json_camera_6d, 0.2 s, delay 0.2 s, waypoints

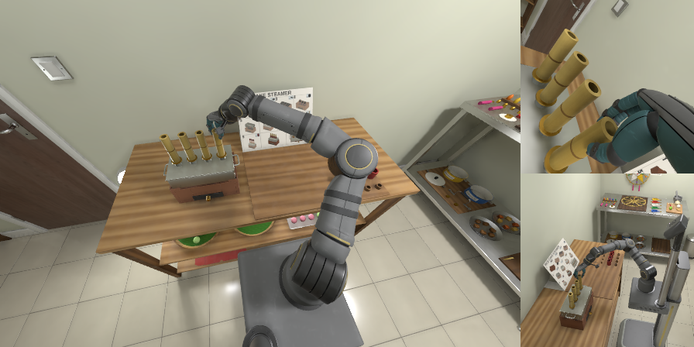R -161 -147 642, -13 54 83, -74 -61 27, 23, tips 13 20 104, 20 56 106, 6 56 105. Base. Camera 711, 0 -62 -79
{"arm": {"position": [-0.161, -0.147, 0.642], "rotation": [-0.656, 0.583, -0.480, -0.743, -0.610, 0.275], "gripper": 0.023, "thumb": [0.013, 0.020, 0.104], "index": [0.020, 0.056, 0.106], "middle": [0.006, 0.056, 0.105]}, "base": [0.000, 0.000, 0.000]}

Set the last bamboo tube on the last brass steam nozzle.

{"arm": {"position": [-0.161, -0.146, 0.643], "rotation": [-0.660, 0.585, -0.472, -0.742, -0.607, 0.286], "gripper": 0.028, "thumb": [0.013, 0.017, 0.105], "index": [0.020, 0.059, 0.106], "middle": [0.006, 0.058, 0.105]}, "base": [0.000, 0.000, 0.000]}
